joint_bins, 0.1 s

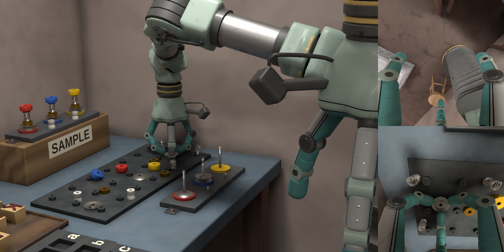R joints 121 53 99 82 45 71 36, 92 -746 12, 0 0 -100, 100 -4 0, 31, tips 0 -24 133, 20 12 133, -20 12 133. L joints 116 25 -86 98 -108 126 -58, 444 86 258, 0 0 -100, 0 -100 0, 142, tips 0 82 147, 71 -41 147, -71 -41 147. Torso joints 252. Base. Camera 826 362 468, -56 -78 -28, -81 59 -2

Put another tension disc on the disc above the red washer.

128 128 128 128 128 128 128 45 128 127 128 128 128 128 128 128 128 128 128 128 128 128 128 128 255 128 128 128 128 128 128 128 128 128 128 128 128 128
